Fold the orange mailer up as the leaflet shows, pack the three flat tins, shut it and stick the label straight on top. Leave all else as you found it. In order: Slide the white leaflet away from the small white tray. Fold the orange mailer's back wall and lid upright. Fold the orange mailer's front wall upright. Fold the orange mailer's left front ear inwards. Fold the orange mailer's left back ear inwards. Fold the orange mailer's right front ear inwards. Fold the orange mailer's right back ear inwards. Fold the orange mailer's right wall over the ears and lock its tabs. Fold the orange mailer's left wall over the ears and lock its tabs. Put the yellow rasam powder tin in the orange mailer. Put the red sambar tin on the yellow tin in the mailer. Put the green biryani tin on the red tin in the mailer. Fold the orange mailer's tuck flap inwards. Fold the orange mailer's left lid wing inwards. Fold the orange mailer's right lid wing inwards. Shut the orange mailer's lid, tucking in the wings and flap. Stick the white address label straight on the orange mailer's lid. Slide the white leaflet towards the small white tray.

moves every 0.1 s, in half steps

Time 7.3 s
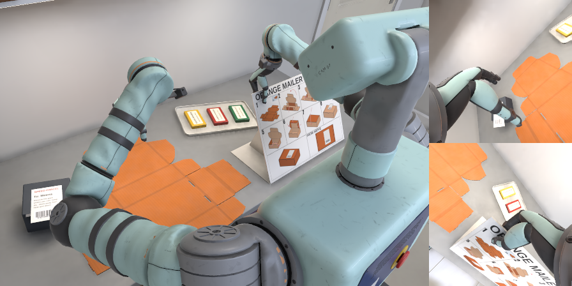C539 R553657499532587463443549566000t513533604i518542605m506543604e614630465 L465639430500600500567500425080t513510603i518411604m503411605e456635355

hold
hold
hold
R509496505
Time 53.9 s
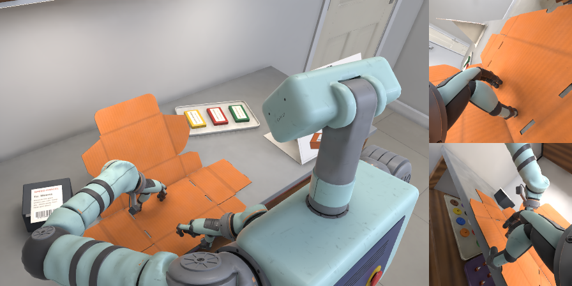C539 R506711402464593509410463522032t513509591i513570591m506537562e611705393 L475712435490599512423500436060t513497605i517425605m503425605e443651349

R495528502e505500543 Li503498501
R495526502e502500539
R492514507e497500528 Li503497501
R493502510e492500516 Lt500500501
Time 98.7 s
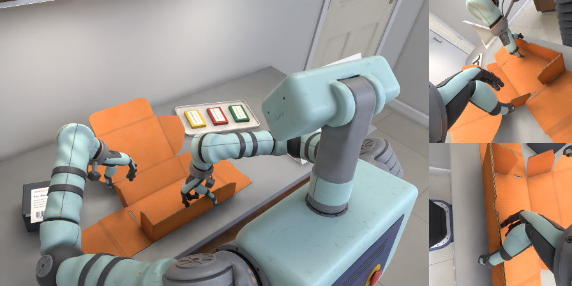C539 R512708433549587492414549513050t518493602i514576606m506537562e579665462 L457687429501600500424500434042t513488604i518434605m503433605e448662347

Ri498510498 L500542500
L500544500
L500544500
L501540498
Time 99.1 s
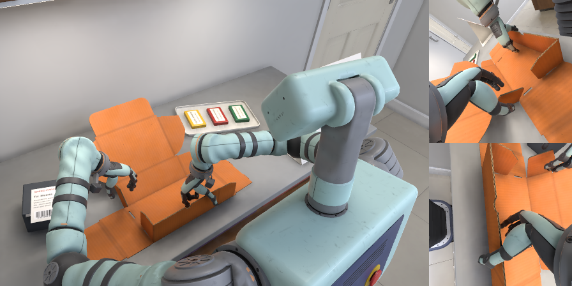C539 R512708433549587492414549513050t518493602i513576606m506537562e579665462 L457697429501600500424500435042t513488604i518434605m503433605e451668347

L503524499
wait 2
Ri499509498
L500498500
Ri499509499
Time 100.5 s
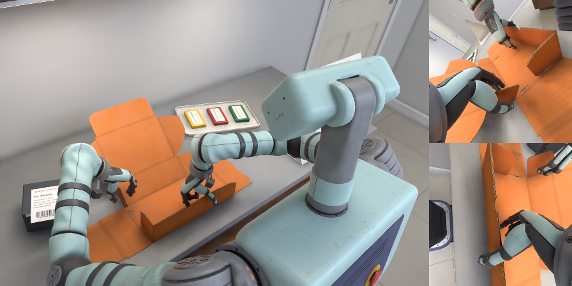C539 R512708433549587492414549513050t518493602i513576606m506537562e579665462 L457700429500600500424500435033t513483604i518438605m503438605e452669346

Ri499510498 Lt500497500i500505500m500505500
Lt500497500i500505500m500505500
Lt500496500i500505500m500505500
Li500505500m500505500
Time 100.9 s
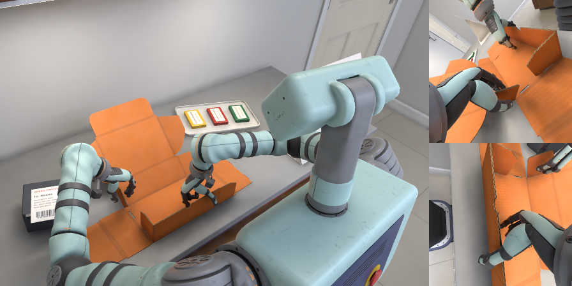C539 R512708433549587492414549513050t518493602i513576606m506537562e579665462 L457700429500600500424500435023t513480604i518444605m504444605e452669346

Ri498511497 Lt500496500i500505500m500505500
Lt499496500i500505500m500505500
Lt499496500i500505500m500505500
Ri499510498 Lt500496500i500505500m500505500
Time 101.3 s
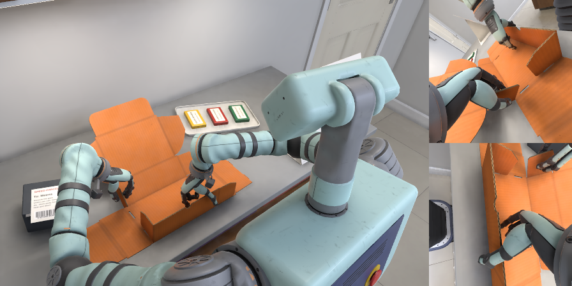C539 R512708433549587492414549513050t518493602i513576605m506537562e579665462 L457700429500600500424500435013t513475604i518450605m504450605e452669346

Ri499509499 Lt500496500i500505500m500506500
Lt500496500i500505500m500506500
Lt500496500i500506500m500505500
Ri499510498 Lt500495500
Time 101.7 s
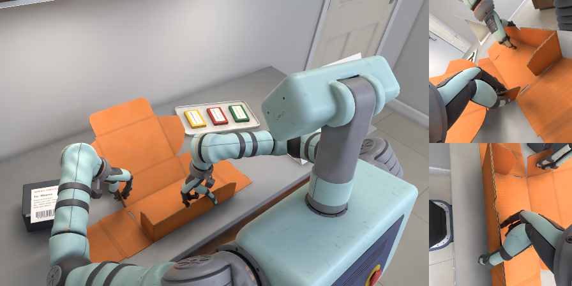C539 R512708433549587492414549513050t518493602i513576606m506537562e579665462 L457700429500600500424500435003t513472605i518456606m503456606e452669346

Lt501492498i499506498m500504498
Lt502479491i499513493m501508495
Ri499511498 Lt504468482i498520488m501513492
Lt505467481i499520487m501513492
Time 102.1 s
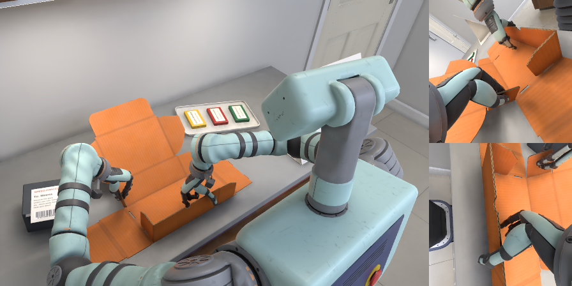C539 R512708433549587492414549513050t518493602i513576606m506537562e579665462 L457700429500600500424500435000t512468604i515459604m504457605e452669346

Li500522487m500514492
Li498521488
hold
Lt505468481
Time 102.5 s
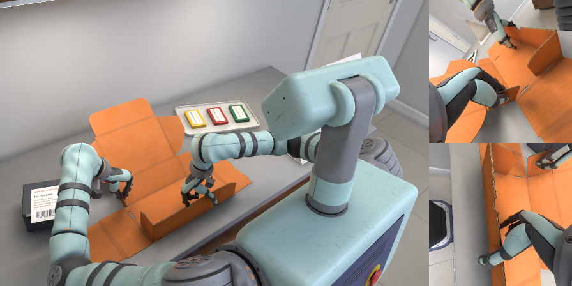C539 R512708433549587492414549513050t518493602i513576606m506537562e579665462 L457700429501600500424501435000t513468604i518459605m504457605e452669346

hold
Ri498511497
hold
Ri498512497
Ri498511498
hold
hold
Ri499510498
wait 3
Ri499510498
Ri499509498
hold
Ri499509499
hold
hold
Ri499509498
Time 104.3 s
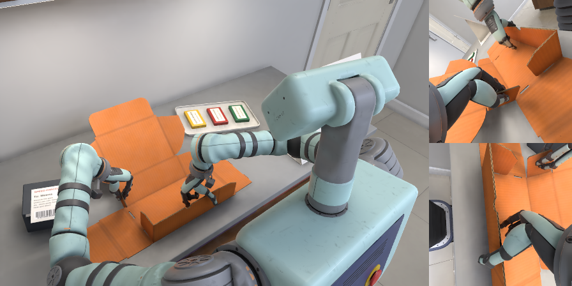C539 R512708433549587492414549513050t518493602i513576606m506537562e579665462 L457700429501600500424501435000t513468604i518459605m504457605e452669346

hold
Ri499510497
hold
Ri499510498
Ri499508499
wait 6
Ri499508499
Ri499507499
Ri499508499
hold
Lt506468481m500515491
hold
Ri499509498 L504498497
L508498493501500503500
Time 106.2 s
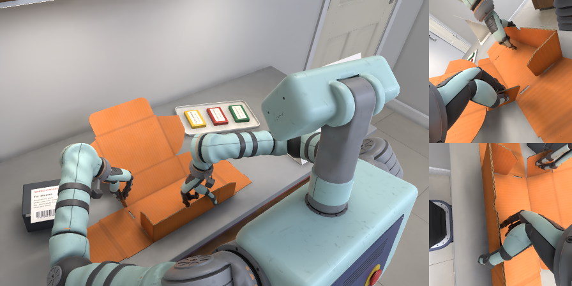C539 R512708433549587492414549513050t518493602i513576606m506537562e579665462 L457700429501600500424501435000t513468604i518459605m504457605e452669346

L511500488505500507500
L515502485515498515500
Ri498510498 L517504484524498519500
L517506484525500522500
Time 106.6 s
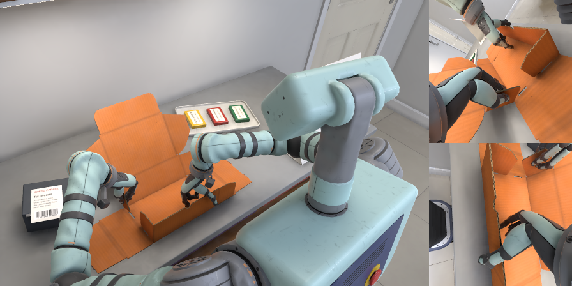C539 R512708433549587492414549513050t518493602i513576606m506537562e579665462 L460701427490599512424500435000t513468604i518459605m504458605e453674339

L516506486525500522500e524542458
L516508486526500520500e530544459
L516510486525500522500
L516512486525500522500
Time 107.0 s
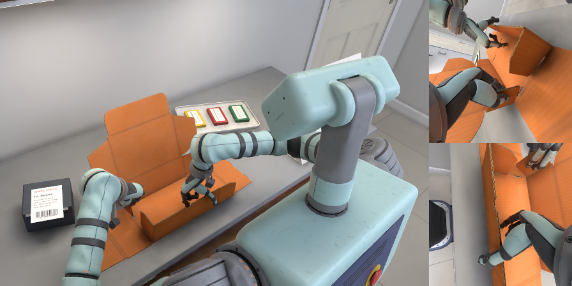C539 R512708433549587492414549513050t518493602i513576606m506537562e579665462 L463703424474592530424500435000t513468604i518459605m504458605e458683329

Ri499509498 L515512488525500522500
L515514490525500522500
L515516490526500520500
Ri499509499 L513516489527500521500
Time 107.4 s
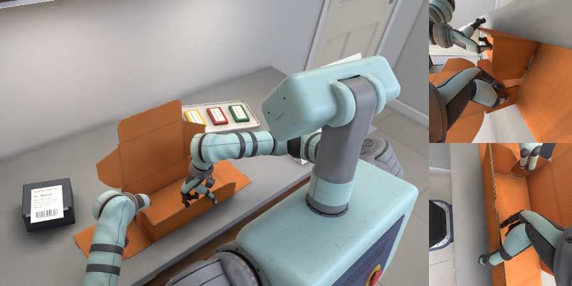C539 R512708433549587492414549513051t518493602i513576606m506537562e579665462 L465705422460578547424500435000t514468604i518459605m504458605e467691319

Ri499508499 L509516491522500518500i497521488m501513492e547530466
L506516497511500510500
Ri499509498 L503514499
L503518499
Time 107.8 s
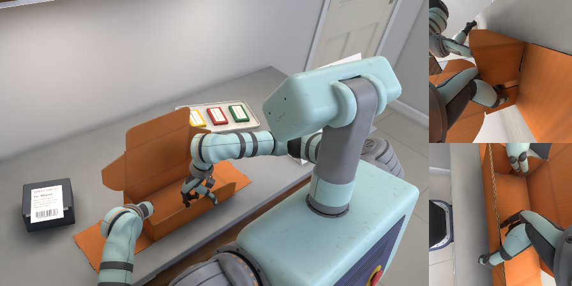C539 R512708433549587492414549513051t518493602i513576606m506537562e579665462 L466707421453569555424500435000t512468604i518459605m503458605e473695315

L500522500
L500520500t506467481i498521487m502512493
Ri500509498
hold
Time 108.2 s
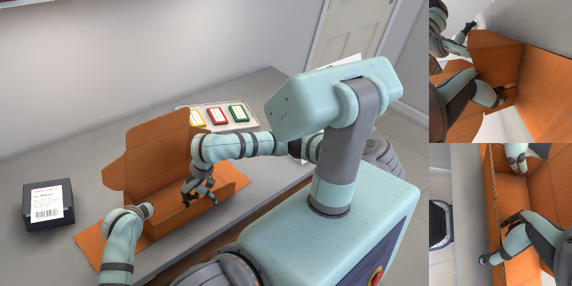C539 R512708433549587492414549513051t517494602i513577606m506537562e579666462 L466708421453569555424500435000t510468603i517459605m502458605e473695314

hold
Ri500508499
Rt501501501
hold
hold
hold
hold
hold
hold
hold
hold
Ri499509498
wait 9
Ri500508499
hold
Rt499500500
